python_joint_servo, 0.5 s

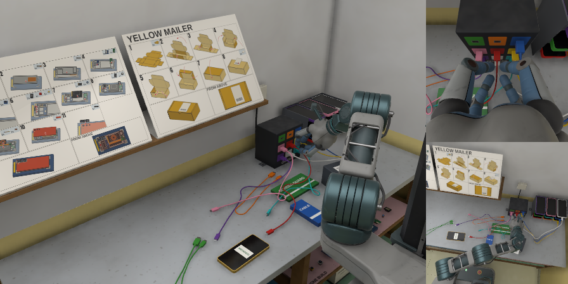R joints 97 56 54 71 -43 23 101, -362 -607 108, -1 -71 -70, -70 51 -50, 22, tips 0 -20 158, 21 0 157, 0 21 157, -21 0 158. Torso joints 578. Base. Camera 764 232 854, -56 -68 -47, -77 64 -1
arm.servo_j([1.697, 0.981, 0.943, 1.235, -0.757, 0.404, 1.771])
arm.gripper.move(0.022)
arm.move_thumb(0.000, -0.020, 0.158)
arm.move_index(0.021, 0.000, 0.157)
arm.move_middle(0.000, 0.021, 0.157)
arm.move_ring(-0.021, 0.000, 0.158)
torso.move(0.578)
base.move(0.000, 0.000, 0.000)

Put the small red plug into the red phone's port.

arm.servo_j([1.695, 1.012, 0.867, 1.271, -0.797, 0.451, 1.783])
arm.gripper.move(0.033)
arm.move_thumb(0.000, -0.026, 0.158)
arm.move_index(0.026, 0.000, 0.157)
arm.move_middle(0.000, 0.026, 0.157)
arm.move_ring(-0.026, 0.000, 0.158)
